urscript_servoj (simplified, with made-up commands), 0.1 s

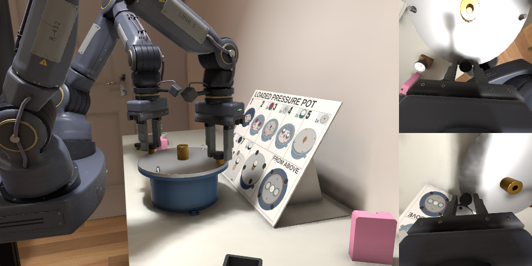R joints -3 28 4 100 -26 58 -14, 465 -198 130, 0 0 -100, -58 82 0, 38. L joints -28 39 27 108 -35 59 33, 313 -60 131, 0 0 -100, -69 -72 0, 38. Torso joints 465. Base. Camera 288 -844 327, 19 96 -21, 98 -20 -3
right: servoj([-0.0602, 0.4847, 0.0654, 1.7375, -0.4495, 1.0114, -0.2364])
right: rq_move(167)
left: servoj([-0.4850, 0.6771, 0.4786, 1.8922, -0.6047, 1.0212, 0.5677])
left: rq_move(167)
set_torso([0.465])
set_base([0.000, 0.000, 0.0000])

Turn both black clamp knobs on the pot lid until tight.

right: servoj([0.0178, 0.4893, 0.1675, 1.7358, -0.5009, 1.0321, -0.7027])
left: servoj([-0.5808, 0.6525, 0.3525, 1.8889, -0.5215, 0.9877, 1.0035])
